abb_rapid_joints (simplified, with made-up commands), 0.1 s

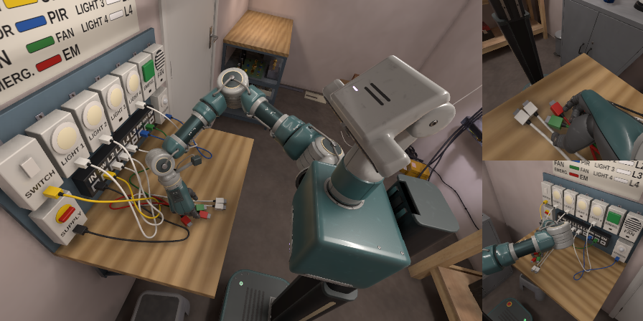R joints 102 35 -125 100 -54 71 122, 392 -119 38, -25 -47 -85, -46 83 -32, 28, tips 15 22 125, 13 87 126, 7 44 75, -10 40 66, -21 39 59. Torso joints 696. Base. Camera 254 312 738, 3 -71 -71, -97 -19 15
MoveAbsJ [102.2,34.5,-125.1,100.2,-54.1,71.3,122.1], v10, fine, tool0;
g_MoveTo 27.9;
Set_thumb [15.3,22.4,124.8];
Set_index [12.7,87.0,126.1];
Set_middle [6.6,43.7,74.7];
Set_ring [-9.7,39.8,66.0];
Set_little [-21.0,39.3,59.4];
Set_torso [696.4];
Set_base [0.0,0.0,0.0];

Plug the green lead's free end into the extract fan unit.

MoveAbsJ [100.8,34.0,-125.7,99.3,-55.2,70.5,121.6], v60, fine, tool0;
g_MoveTo 22.2;
Set_thumb [15.4,22.5,124.8];
Set_index [14.7,74.0,126.1];
Set_little [-21.6,39.0,59.5];
Set_base [0.0,0.1,0.0];
